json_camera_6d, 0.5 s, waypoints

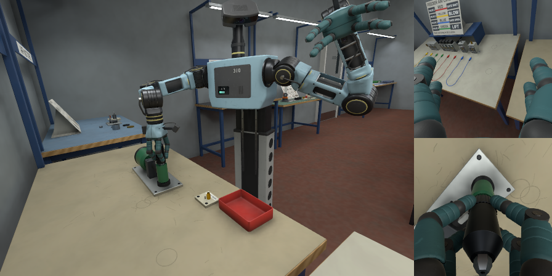R -181 73 775, 6 96 27, -19 28 -94, 16, tips 20 -16 130, 19 16 130, -19 7 130, -19 -8 129. L 300 -231 440, -38 58 -72, -79 19 58, 112, tips 19 66 131, 19 -66 131, -19 -66 131, -19 66 131. Base. Camera 399, -6 -96 -27
{"right": {"position": [-0.181, 0.073, 0.775], "rotation": [0.980, -0.004, -0.197, -0.188, 0.279, -0.942], "gripper": 0.016, "thumb": [0.020, -0.016, 0.130], "index": [0.019, 0.016, 0.130], "middle": [-0.019, 0.007, 0.130], "ring": [-0.019, -0.008, 0.129]}, "left": {"position": [0.300, -0.231, 0.440], "rotation": [-0.477, -0.788, -0.388, -0.791, 0.193, 0.581], "gripper": 0.112, "thumb": [0.019, 0.066, 0.131], "index": [0.019, -0.066, 0.131], "middle": [-0.019, -0.066, 0.131], "ring": [-0.019, 0.066, 0.131]}, "base": [0.000, 0.000, 0.000]}

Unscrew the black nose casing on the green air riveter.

{"right": {"position": [-0.179, 0.071, 0.776], "rotation": [0.454, -0.272, 0.848, 0.889, 0.075, -0.452], "gripper": 0.001, "thumb": [0.019, -0.005, 0.126], "index": [0.019, -0.002, 0.123], "middle": [-0.019, -0.007, 0.122], "ring": [-0.019, 0.003, 0.124]}, "left": {"position": [0.301, -0.232, 0.441], "rotation": [-0.476, -0.790, -0.387, -0.791, 0.193, 0.581], "gripper": 0.112, "thumb": [0.019, 0.066, 0.131], "index": [0.019, -0.066, 0.131], "middle": [-0.019, -0.066, 0.131], "ring": [-0.019, 0.066, 0.131]}, "base": [0.000, 0.000, 0.000]}
